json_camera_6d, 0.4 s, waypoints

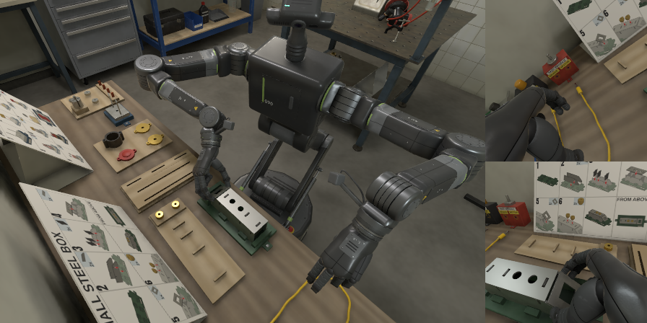R -73 89 832, 43 86 26, -71 50 -49, 54, tips 15 12 124, 24 80 126, 6 80 126, -10 42 56, -22 42 51. L 182 237 597, -4 66 75, 71 -51 49, 66, tips 15 -6 124, 24 -87 126, 6 -88 125, -10 -40 66, -21 -40 59. Base. Camera 1598, 4 -66 -75
{"right": {"position": [-0.073, 0.089, 0.832], "rotation": [0.556, -0.033, -0.830, -0.708, 0.504, -0.494], "gripper": 0.054, "thumb": [0.015, 0.012, 0.124], "index": [0.024, 0.080, 0.126], "middle": [0.006, 0.080, 0.126], "ring": [-0.010, 0.042, 0.056], "little": [-0.022, 0.042, 0.051]}, "left": {"position": [0.182, 0.237, 0.597], "rotation": [-0.702, -0.552, 0.449, 0.710, -0.505, 0.490], "gripper": 0.066, "thumb": [0.015, -0.006, 0.124], "index": [0.024, -0.087, 0.126], "middle": [0.006, -0.088, 0.125], "ring": [-0.010, -0.040, 0.066], "little": [-0.021, -0.040, 0.059]}, "base": [0.000, 0.000, 0.000]}

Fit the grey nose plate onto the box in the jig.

{"right": {"position": [-0.075, 0.093, 0.836], "rotation": [0.572, -0.002, -0.820, -0.708, 0.503, -0.495], "gripper": 0.039, "thumb": [0.016, 0.024, 0.123], "index": [0.023, 0.075, 0.125], "middle": [0.006, 0.073, 0.124], "ring": [-0.010, 0.041, 0.057], "little": [-0.021, 0.042, 0.051]}, "left": {"position": [0.181, 0.236, 0.597], "rotation": [-0.700, -0.551, 0.454, 0.713, -0.504, 0.487], "gripper": 0.067, "thumb": [0.015, -0.007, 0.124], "index": [0.024, -0.088, 0.126], "middle": [0.006, -0.088, 0.125], "ring": [-0.010, -0.040, 0.065], "little": [-0.021, -0.040, 0.059]}, "base": [0.000, 0.000, 0.000]}
